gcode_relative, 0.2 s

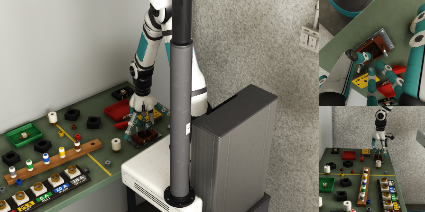R 419 -119 73, 0 0 -100, 99 -10 0, 18, tips 0 -17 146, 111 -36 131, 10 14 147, -10 14 147, -111 -36 131. Base. Camera -748 928 1250, 59 -57 -57, -70 -71 -1

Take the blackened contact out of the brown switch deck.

G91 G1 X-0.1 Y0.5 Z-21.1 A0.0 B0.0 C0.0 S18.5
